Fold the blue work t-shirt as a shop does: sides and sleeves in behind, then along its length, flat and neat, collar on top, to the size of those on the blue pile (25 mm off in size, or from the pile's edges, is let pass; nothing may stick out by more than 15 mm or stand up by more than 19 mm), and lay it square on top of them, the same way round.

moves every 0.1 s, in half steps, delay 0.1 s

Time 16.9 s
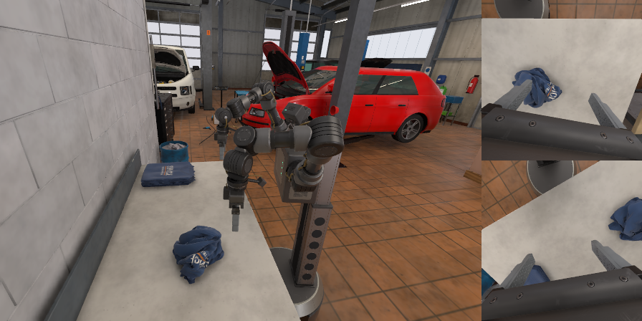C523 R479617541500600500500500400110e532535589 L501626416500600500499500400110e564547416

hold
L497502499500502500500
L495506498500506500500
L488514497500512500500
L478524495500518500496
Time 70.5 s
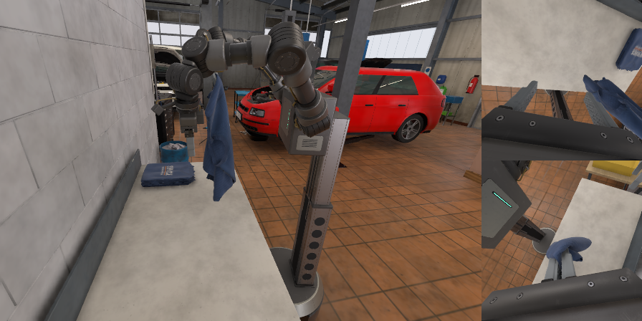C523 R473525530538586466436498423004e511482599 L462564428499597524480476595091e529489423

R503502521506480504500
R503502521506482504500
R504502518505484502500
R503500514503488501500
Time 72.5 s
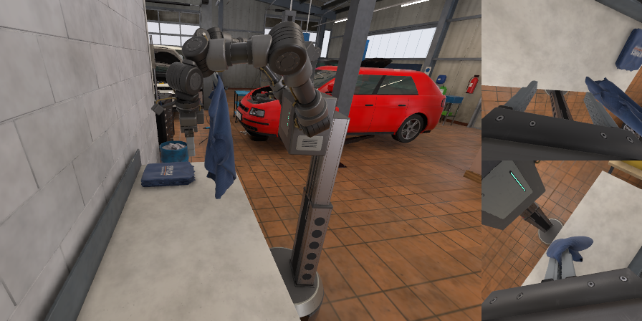C523 R474525535541588477449501414004e512481596 L462563428499597525480476595091e529489422

L516480474506498508500
L523476469507498510500
L528474462510498511500
R503498501 L532472460513498514500
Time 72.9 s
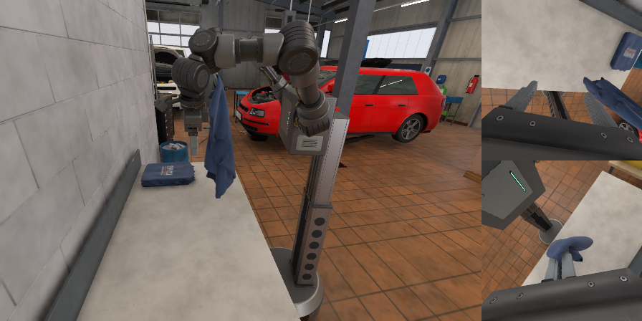C523 R474525535541588477449501414004e512481596 L465559422493595529480470593091e535489418

L535474458514498515500e567504460
L540476458517500516500e572506460
L542478459518502518500e575514459
L546484462521502521500e577528453
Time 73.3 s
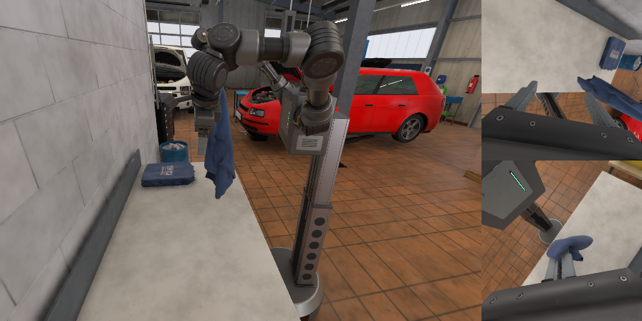C523 R474525535541588477449501414004e512481596 L474553412481589541484456589091e552491408

L546490466522504523500e579538452
L544494472525506523500e577546453
R500500500501500502500 L539500479526508525500e571554454
L535506490527510527500e565564455
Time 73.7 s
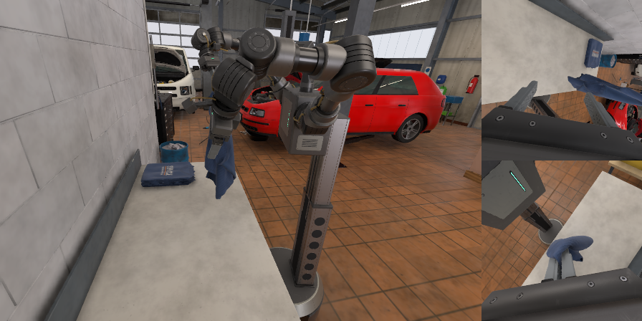C523 R474525535541588477449501414004e512481596 L482552407470579554494442581091e564497400

L531510500529514528500e558574458
R501498502 L525512510530518530500e548580461
L516514523528520531500e536586465
L508512534527522533500e520592468
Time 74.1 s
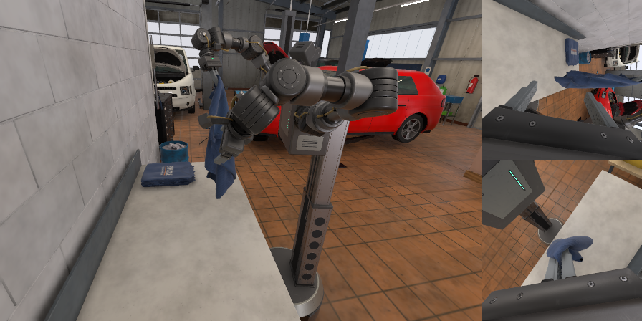C523 R474525535540589477449501414004e512480596 L488554408462556574519427565091e578516390

L501510544528526535500e508594471
L494506552528528535500e494588478
L488508562527530536500e481590480
L480506568523530538500
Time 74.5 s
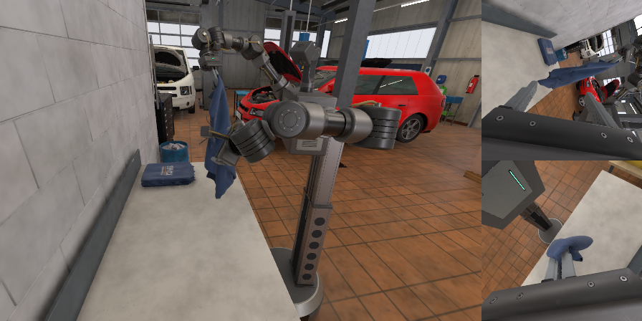C523 R474525535540589477449501414004e512480596 L487556418467530589549425544091e578535385

L472508574519530540500
L463510578516530541500
L456512584514528542500e426566503
L452514588512526543500e422554509
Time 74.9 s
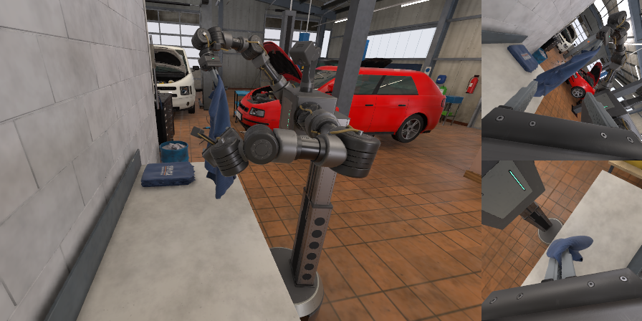C523 R474525535540589477449501414004e512480596 L481558431479513597573436525091e570546384

L451510591510524544500e419540513
L455506594508522543500e419528517
L460504595504520540500e421516521
L467500592503520538500e422508523
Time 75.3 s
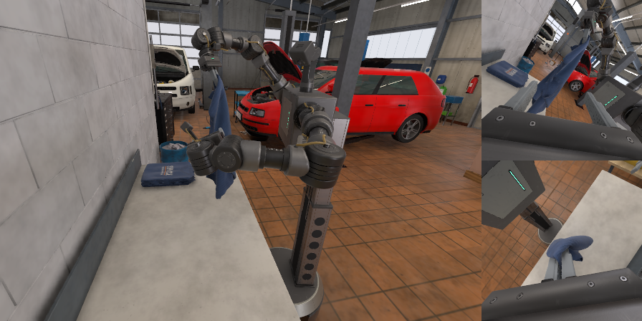C523 R474525535540589477449501414004e512480596 L471560450494503600592461507091e554555386

L472496585502518535500e430502525
L478494578502516530500e439496525
L483494571500514527500e443490521
L488494562501512524500e452490519
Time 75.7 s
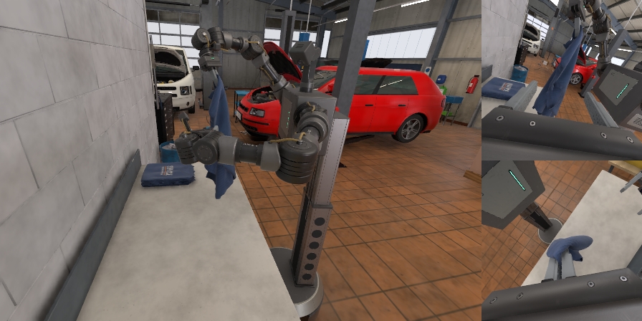C523 R474525535540589477449501414004e512480596 L466559469507502600599486493091e536555392

L492494551499510521500e462486518
L493494541499508516500e470486517
L495494531500506513500
L498496519500504509500
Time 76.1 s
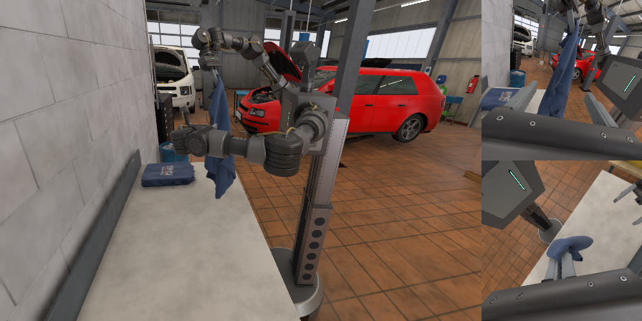C523 R474525535540589477449501414004e512480596 L464558478513503599599498487091e529553396

L500498509
hold
hold
hold
hold
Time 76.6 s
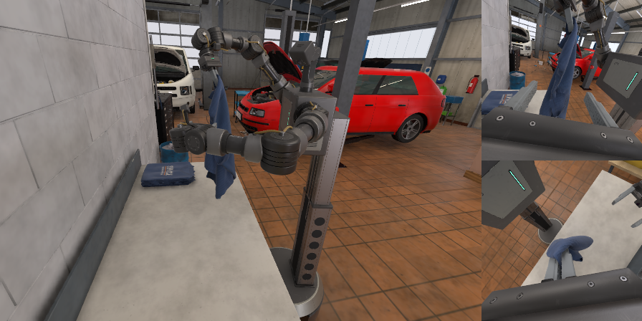C523 R474525535540589477449501414004e512480596 L464558479514503599599500486091e528553396

L501500511500502500497
L501500524500502500493
L503502547500504500500
L505502564500506500493
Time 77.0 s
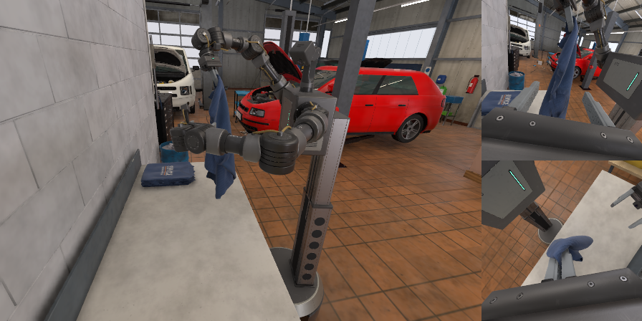C523 R474525535540589477449501414004e512480596 L464558483516503599599500484084e526553397

L507502579500508500500
L508502585500508500494
L508502585500508500500
L510502580500506500497
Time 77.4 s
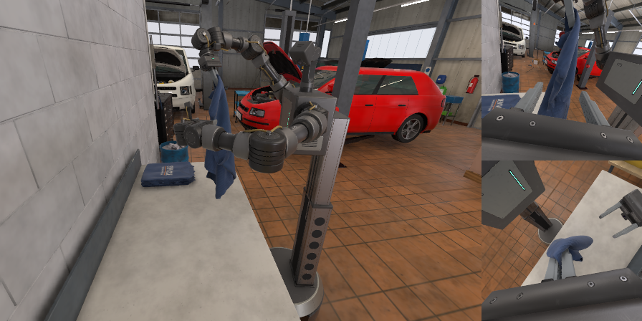C523 R474525535540589477449501414004e512480596 L465559498521503598598500479071e520554401

L510500571500504500500
L509500564
L509500560
L512502556500500500497
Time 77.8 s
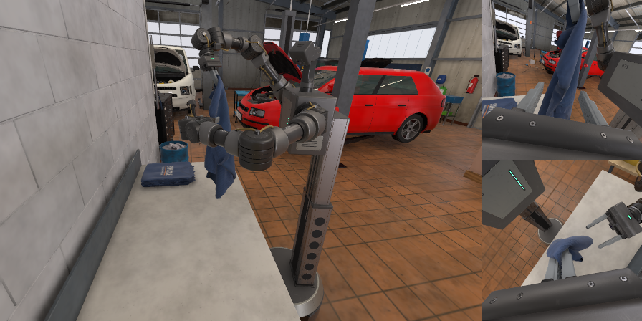C523 R474525535540589477449501414004e512480596 L467559514523503597597500477068e512556408

L512502548
L510502538
L507500523e493496508
L504500513e497494504
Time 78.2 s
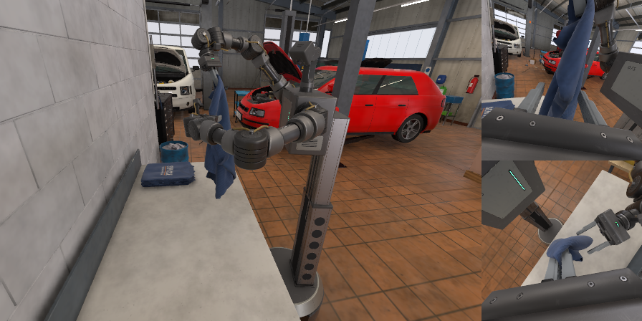C523 R474525535540588477449501414004e512480596 L469559522523503597597500477065e509557411

L503500505
hold
hold
hold
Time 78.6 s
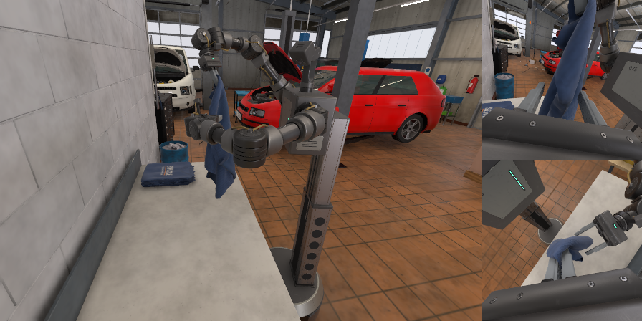C523 R474525535540589477449501414004e512480596 L469559522523503597597500477065e509556411

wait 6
L503500501500500500460
L503500501500500500460
L501498502500500500460
L500498500500500500460
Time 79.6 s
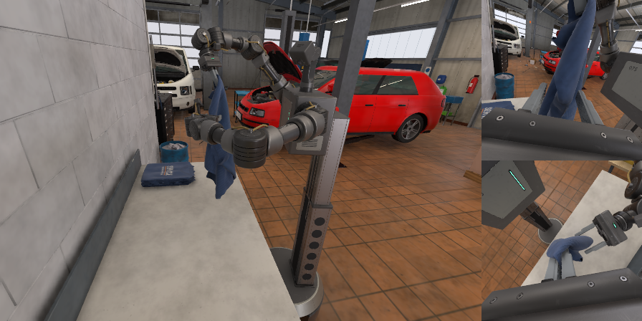C523 R474525535540589477449501414004e512480596 L469559522523503597597500477042e509556411

L500500500500500500460
L500500500500500500490
L500500500500500500493
hold
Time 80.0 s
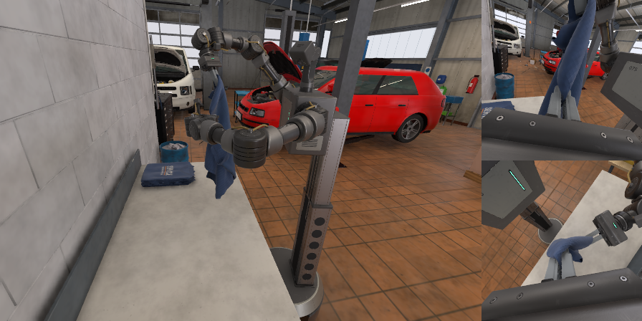C523 R474525535540589477449501414004e512480596 L469559522523503597597500477018e509556411

L501500502500500500491
L501500502500500500493
hold
hold
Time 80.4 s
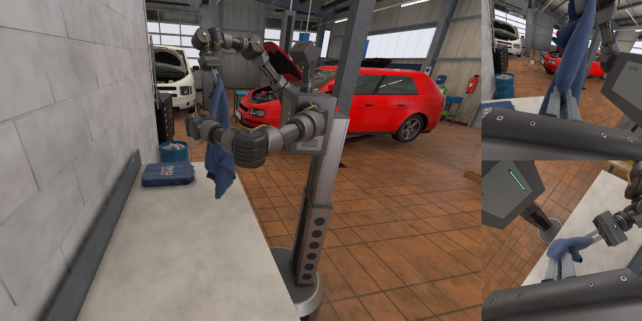C523 R474525535540589477449501414004e512480596 L469559522523503597597500477003e508556411

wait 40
R500500500500500500510 L502498499
R501498502500500500525 L501498497498500501500
L500498496496500502500
R502494504500500500540 L500498496496500502500
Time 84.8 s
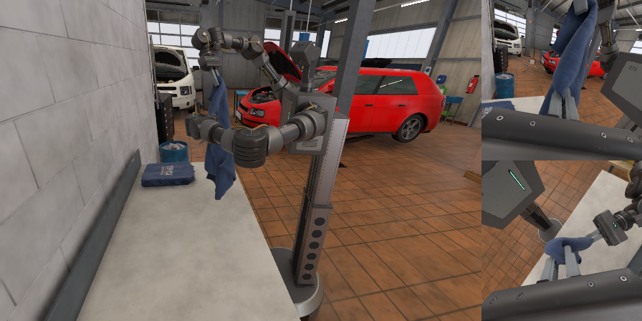C523 R474525535540589477449501414021e512480596 L469559522523504597597500477003e509556411

R502494504500500500529 L501496493495500503500
R501494506500500500529 L502496490495500503500
R501496511499504498500 L502492490490500503500
R501498520499510498504 L501490488484498503500
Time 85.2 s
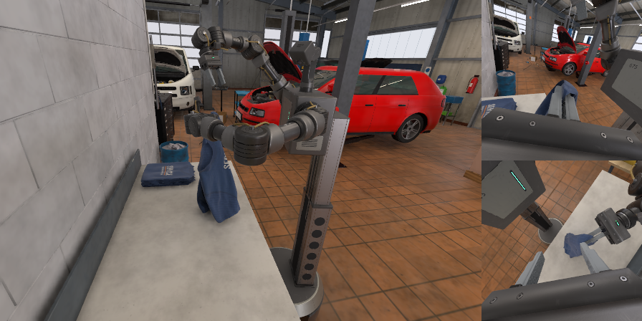C523 R474524536540588476448501414071e513480597 L469559520523509597597500477003e509552410

R503498538497516499500 L500486487478496504500
R504496563497520499500 L500480487474496506500
R507494583497522499500 L502474486474496506500
R506496595499522498504 L502468486472498507500
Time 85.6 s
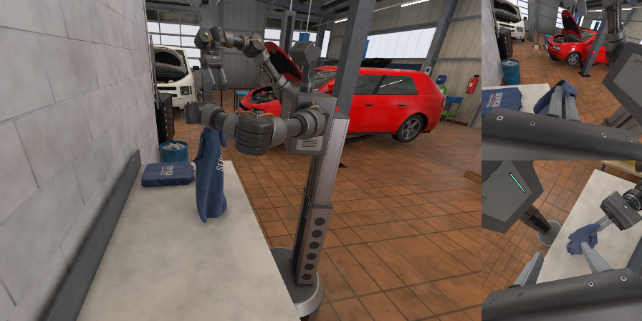C523 R474524547538588470438500422074e516476610 L469555517520526595598500479003e511542409

R507496597499522498500 L501468484471498505500
R506498590499522498500 L501468484471496505500
R506498575496522497500 L501474484473496504500
R504500558496520497500 L501476488477494502500
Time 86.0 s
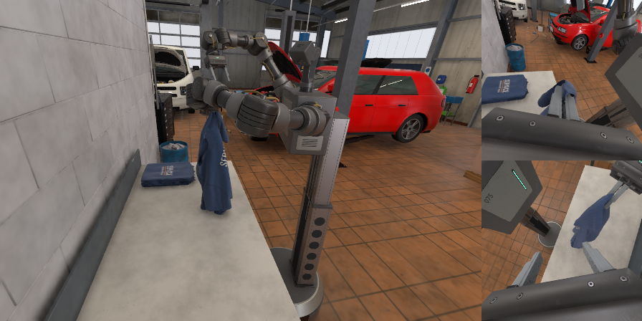C523 R475523565534586463426500433078e523473627 L469549514516544588598500482003e512529411

R503502543496516497500 L501478493481490494500
R502502532496512497503 L499480494486486485500
R503506525494510496500 L499482494489482481500
R502508521493510495500 L499482494491482482500
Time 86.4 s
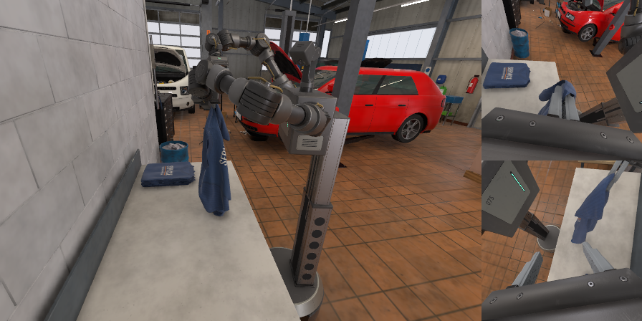C523 R476524573532584457420499440078e525474636 L469545512513553584599490491003e513522412

R502512523491510495500 L500482496491482482500
R503514525491510495500 L501482497491482482500
R503518525492510497500 L502482499490482480500
R504520522494510496500 L502484499490482480500
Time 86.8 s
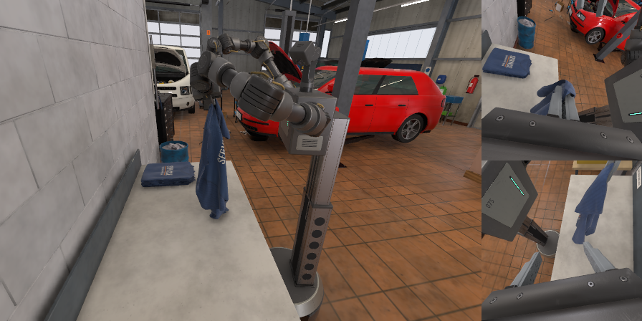C523 R476527577531580449416498446081e526478645 L469542511509557582597477505003e514519413

R503520519494510496500 L501484497490482480500
R502522517493512495500e497528544 L499484494490482480500
R503524516491512495500e496534546 L501486493490482480500
R503526516492510497500e498534546 L501486497491482482500
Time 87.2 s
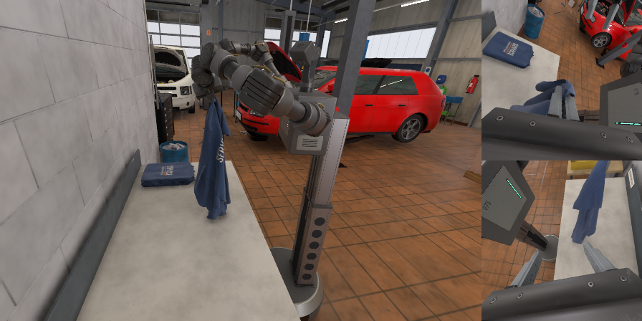C523 R477531581529577443412498453081e526483654 L469539510507561579592465519003e514515415

R503526516492510497500e498532541 L502486499491482482500
R503528514494510496500e495536540 L502486499489482483500
R502530513493510495500e496536538 L503486496489482481500
R501530511493510495500e498534537 L503488496490482480500
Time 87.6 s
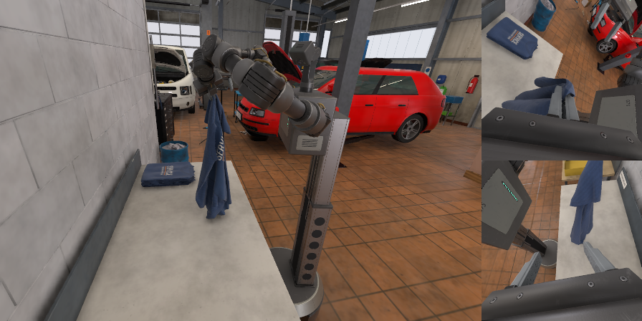C523 R477537584527573437409499460081e525490662 L469536510505566575583455534003e514512417

R500528509492512497500 L501488497490480480500
R502528508492512497500 L501490497491482482500
R503528505492510497500 L501488497491482482500
R501528506493510495500 L504488498490482480500
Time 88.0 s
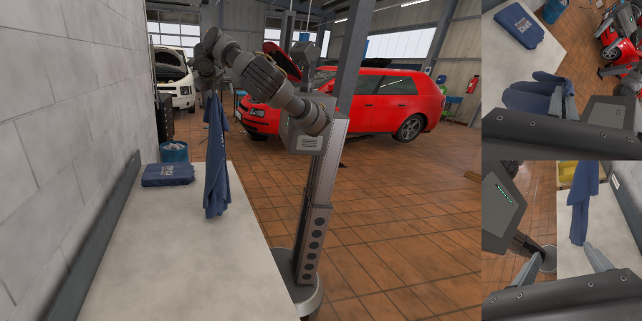C523 R477542585523569432406499466081e525495667 L469534509505570572573448545003e514509419

R499528503493510495500 L504490498490482480500
R498528501491510495500 L501490497490482480500
R500526500492510497500 L499490498491480482500
R500524500492510497500 L502490499494480483500
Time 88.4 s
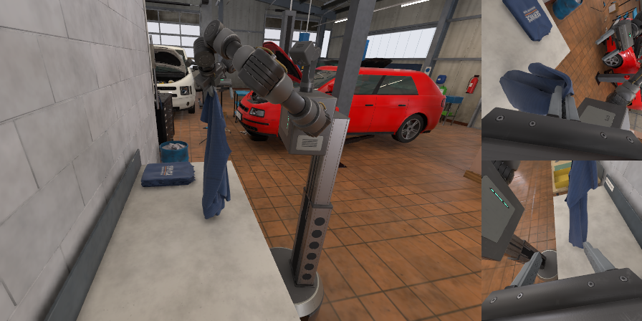C523 R477549586520564426403500474081e525503674 L470532509506574567556442559003e513504423

R501524497491508500500 L504490500497478484500e504490505
R501524497491506500500 L504490498497480484500e505492502
R501516497 L502492499499486489500e503494501
R500506500497502499500
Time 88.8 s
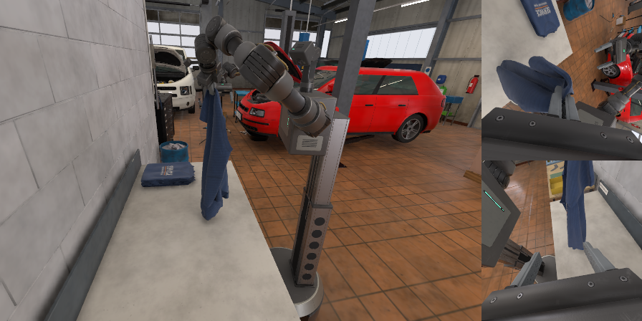C523 R477553586517560422402499478081e526508678 L470530509504575566542439567003e514502424

hold
hold
hold
hold
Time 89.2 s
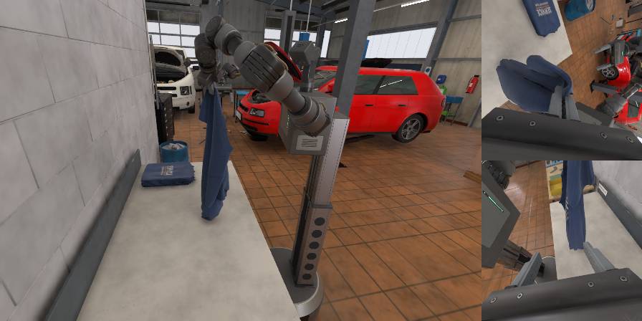C523 R477554585517559421402500479081e526509678 L470530509504575566541438567003e514502424

hold
hold
hold
hold
R500510500496502500500 L502494499499492494500
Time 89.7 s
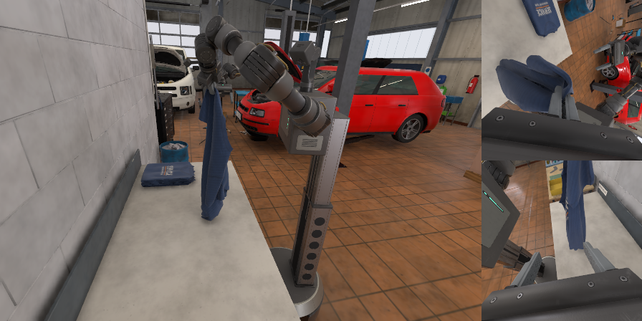C523 R477554586517559421402500479081e526509678 L470530509504575566542438567003e514502424

R501522497493504499500 L503490501497482486500
R500530500490506498500 L503488501498478483500
R498530501490506498500 L503490501498478483500
R500530500490506498500 L502490499498478483500
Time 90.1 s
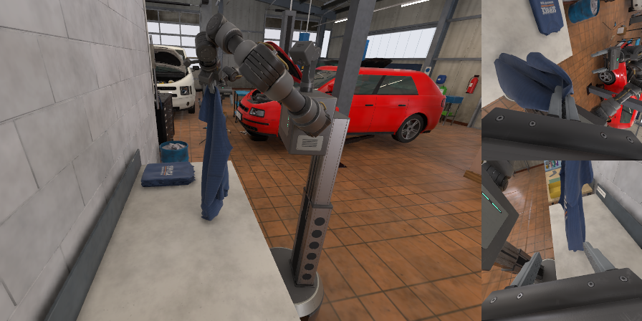C523 R477558585515555418402499482081e525514681 L470529509503575566528436572003e514502424

R499530498491508500500 L500490500497476484500
R499528498491508500500 L502490499497478484500
R501528497491506500500 L502490499498478483500e506488504
R501530497490506498500 L503490501498478483500e512484501
